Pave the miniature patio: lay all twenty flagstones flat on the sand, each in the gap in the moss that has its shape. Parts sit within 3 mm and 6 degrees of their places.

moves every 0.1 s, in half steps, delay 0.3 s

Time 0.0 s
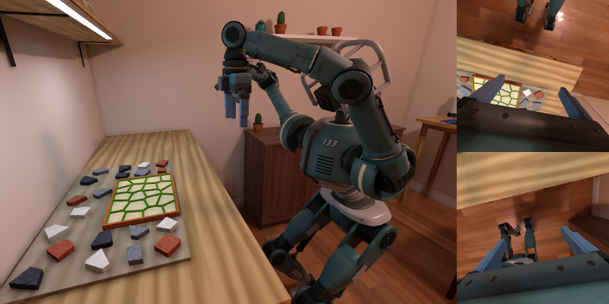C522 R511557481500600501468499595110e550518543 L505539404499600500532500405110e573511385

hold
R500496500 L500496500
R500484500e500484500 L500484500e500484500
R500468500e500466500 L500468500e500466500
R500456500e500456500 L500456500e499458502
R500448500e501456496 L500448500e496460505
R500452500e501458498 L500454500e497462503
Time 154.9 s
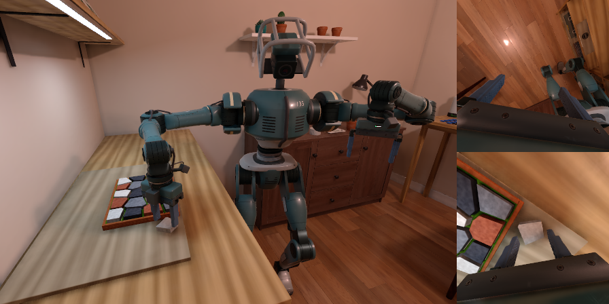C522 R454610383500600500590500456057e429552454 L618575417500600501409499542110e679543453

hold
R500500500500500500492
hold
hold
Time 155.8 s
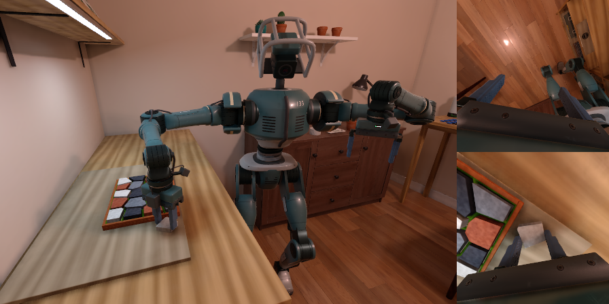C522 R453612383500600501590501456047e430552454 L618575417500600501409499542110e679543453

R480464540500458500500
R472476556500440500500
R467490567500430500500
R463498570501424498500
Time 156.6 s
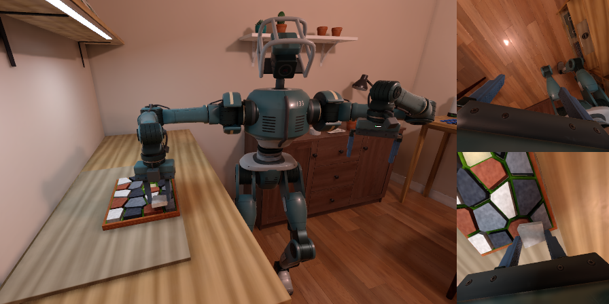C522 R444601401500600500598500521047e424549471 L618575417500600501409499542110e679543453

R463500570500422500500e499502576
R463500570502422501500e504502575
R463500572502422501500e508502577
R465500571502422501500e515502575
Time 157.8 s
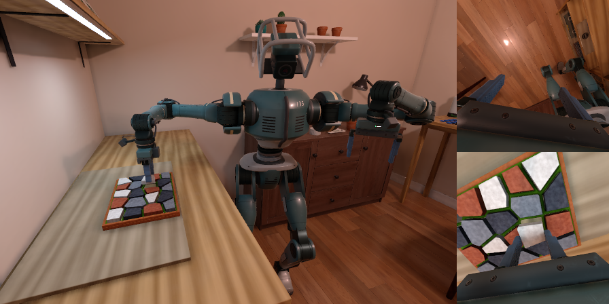C522 R425603440499600500485500599047e427549515 L618575417500600501409499542110e679543453

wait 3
R500506500
R500514500501500498500
R500518500
R500518500
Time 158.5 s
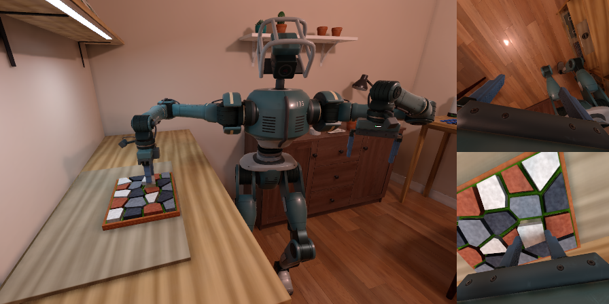C522 R425604441499600500483500599047e427549516 L618575417500600501409499542110e679543453

R500512500
R498508499500500500510
R498504499500500500507
R500502500
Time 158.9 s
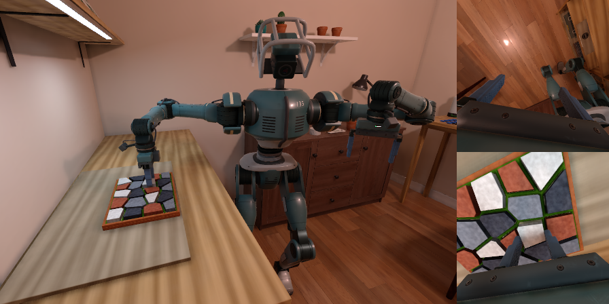C522 R425607441500600501483500599047e427549515 L618575417500600501409499542110e679543453

hold
hold
hold
R500486500
R502472501500500500540
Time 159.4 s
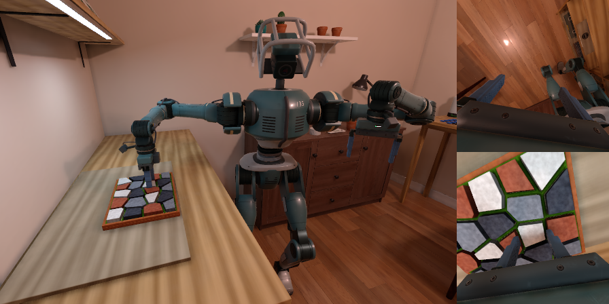C522 R424609441500600500483500599054e427549515 L618575417500600501409499542110e679543453

R508464503500502500540
R517462506500504500540e502506507
R532454511500508500540e501508509
R546444514500512500538e501504509
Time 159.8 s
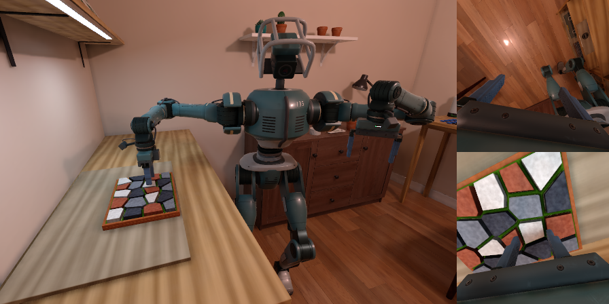C522 R425605441500600501484499599059e427548515 L618575417500600501409499542110e679543453

R556440517500514500500e502500507
R559442518500516500500e503480510 Le498498499
R559444520500516500500e506462508
R561446521501514498500e506458506
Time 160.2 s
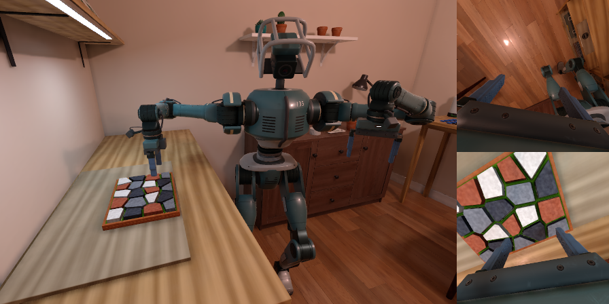C522 R433594443500600500491500600095e428549517 L618575417500600501409499542110e679543453

R557448518501514498500e506458502
R552456516501514498500e508456503
R538468511501510498500e506468502
R523480506500506500500e503480503
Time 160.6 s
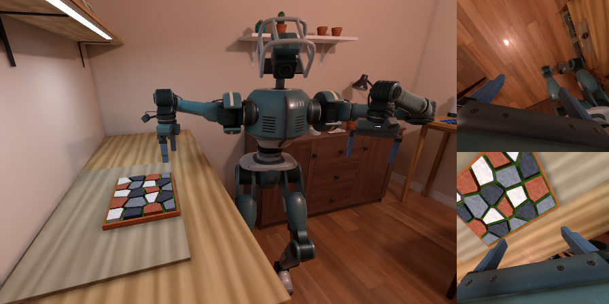C522 R444583447499600500501500600110e429543519 L618575417500600501409499542110e679543453

hold
R502498501
R500500500
hold
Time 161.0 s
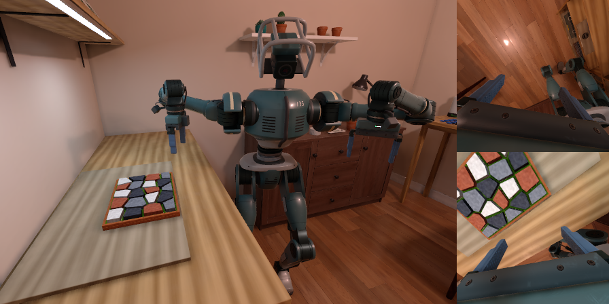C522 R453575450499600500509500600110e430536519 L618575417500600501409499542110e679543453

hold
hold
hold
hold
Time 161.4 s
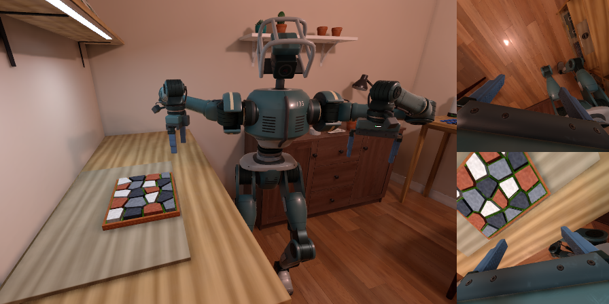C522 R453575450499600500509500600110e430536519 L618575417500600501409499542110e679543453

hold
hold
hold
hold
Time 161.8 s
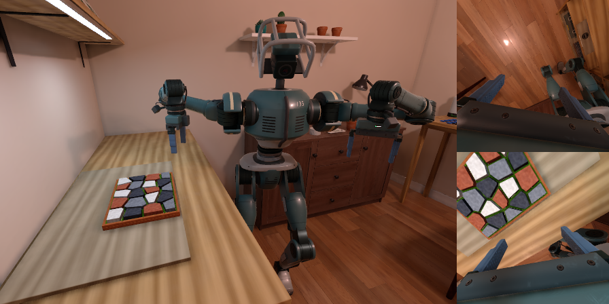C522 R453575450499600500509500600110e430536519 L618575417500600501409499542110e679543453

done
